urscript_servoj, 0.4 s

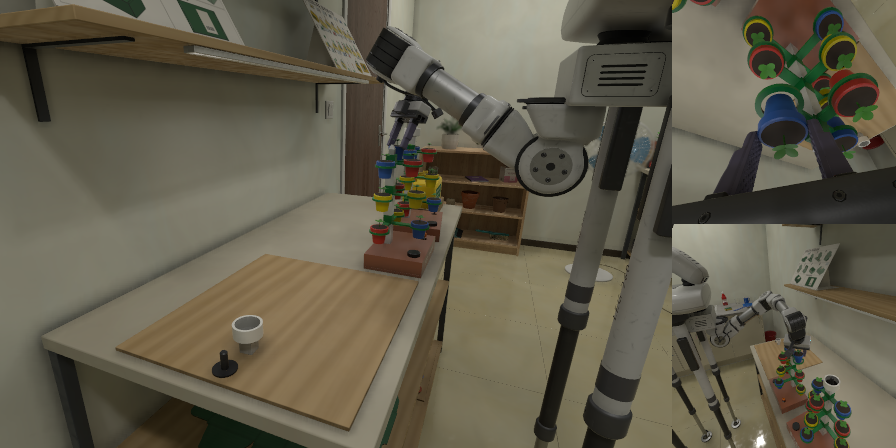R joints 3 122 91 94 72 109 33, 595 -337 330, 25 34 -91, -80 60 1, 48. Torso joints 642. Base. Camera 329 758 434, 37 -88 -30, -92 -39 1
servoj([0.0551, 2.1257, 1.5899, 1.6325, 1.2494, 1.8976, 0.5840])
rq_move(144)
set_torso([0.642])
set_base([0.000, 0.000, 0.0000])

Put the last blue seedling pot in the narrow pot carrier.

servoj([0.0597, 2.0924, 1.6226, 1.6697, 1.2765, 1.8639, 0.5527])
rq_move(151)
